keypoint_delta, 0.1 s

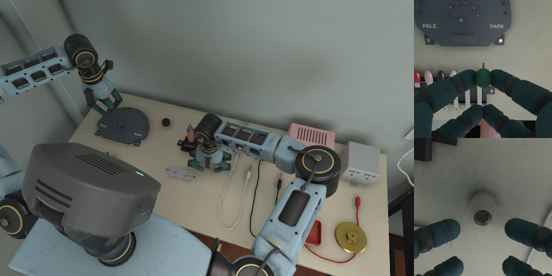R -8 866 462, 0 100 0, 99 0 -12, 32, tips 19 -24 109, 19 24 109, -19 24 109, -19 -24 109. L -324 687 577, 0 100 0, 95 0 -30, 8, tips 19 12 130, 19 -12 131, -19 -6 130, -19 6 130. Base. Camera 901, -2 83 56, 100 2 0

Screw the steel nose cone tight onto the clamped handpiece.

R500529501496501500505501499t500501500i500499500m500500500r500501500 L500500500493500503508500499t500493497i498514494m500512494r500488494 B500500500
